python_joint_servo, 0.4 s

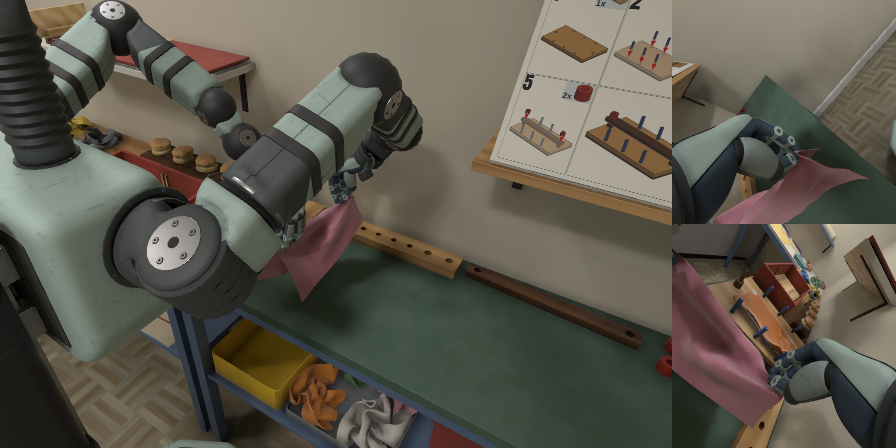R joints 120 10 11 75 -32 -43 -70, 558 -91 160, 1 0 -100, 1 100 0, 0, tips 17 35 102, 21 46 105, 5 35 104, -10 38 102. L joints 119 11 59 115 19 -7 -72, 361 -89 162, -1 0 -100, 0 100 0, 0, tips 14 -35 102, 23 -42 104, 4 -39 106, -11 -38 102. Torso joints 722. Base. Camera -161 -537 694, 69 44 -58, 55 -84 2
right.servo_j([2.103, 0.167, 0.188, 1.302, -0.559, -0.744, -1.213])
right.gripper.move(0.000)
right.move_thumb(0.017, 0.035, 0.102)
right.move_index(0.021, 0.046, 0.105)
right.move_middle(0.005, 0.035, 0.104)
right.move_ring(-0.010, 0.038, 0.102)
left.servo_j([2.082, 0.199, 1.031, 2.003, 0.340, -0.123, -1.251])
left.gripper.move(0.000)
left.move_thumb(0.014, -0.035, 0.102)
left.move_index(0.023, -0.042, 0.104)
left.move_middle(0.004, -0.039, 0.106)
left.move_ring(-0.011, -0.038, 0.102)
torso.move(0.722)
base.move(0.000, 0.000, 0.000)

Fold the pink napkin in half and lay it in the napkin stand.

right.servo_j([2.130, 0.154, 0.224, 1.266, -0.551, -0.793, -1.163])
right.move_thumb(0.015, 0.052, 0.094)
right.move_index(0.017, 0.031, 0.099)
right.move_middle(0.004, 0.031, 0.101)
left.servo_j([2.147, 0.251, 1.046, 2.028, 0.353, -0.186, -1.233])
left.move_thumb(0.016, -0.052, 0.094)
left.move_index(0.017, -0.032, 0.099)
left.move_middle(0.004, -0.031, 0.101)
left.move_ring(-0.011, -0.039, 0.102)
